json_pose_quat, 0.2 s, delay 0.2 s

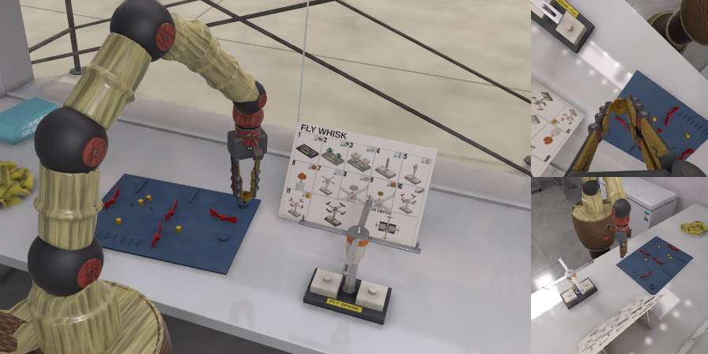R 590 -111 219, 1 1 -100, -69 72 0, 29. Base. Camera -560 -587 1094, 78 29 -55, 37 -93 4
{"arm": {"position": [0.590, -0.111, 0.219], "rotation": [0.006, -0.372, 0.928, 0.003], "gripper": 0.029}, "base": [0.000, 0.000, 0.000]}

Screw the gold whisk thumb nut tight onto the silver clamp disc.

{"arm": {"position": [0.579, -0.191, 0.247], "rotation": [0.001, -0.522, 0.853, 0.001], "gripper": 0.020}}
